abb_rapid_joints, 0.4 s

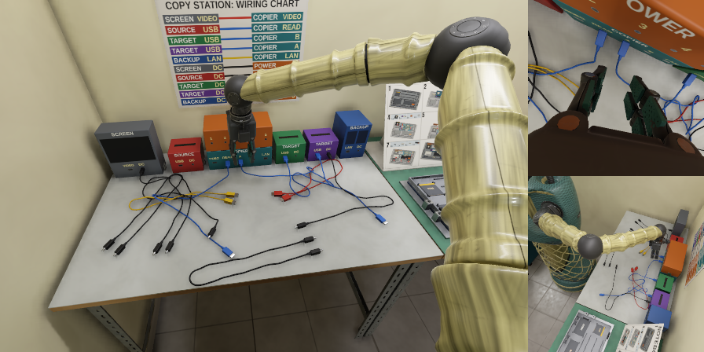R joints 118 36 54 95 -74 -67 55, 822 -181 911, 12 -1 -99, -7 -100 0, 42. Torso joints 554. Base. Head -18 40. Camera 130 -27 1413, 73 -24 -64, -31 -95 0
MoveAbsJ [117.6,35.7,54.3,95.3,-74.1,-66.7,55.1], vmax, fine, tool0;
g_MoveTo 41.8;
Set_torso [554.3];
Set_base [0.0,0.0,0.0];
Set_head [-18.3,40.0];

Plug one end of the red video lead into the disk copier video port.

MoveAbsJ [117.3,42.1,56.5,99.4,-74.7,-67.8,25.6], vmax, fine, tool0;
g_MoveTo 51.4;
Set_base [0.3,0.0,0.0];
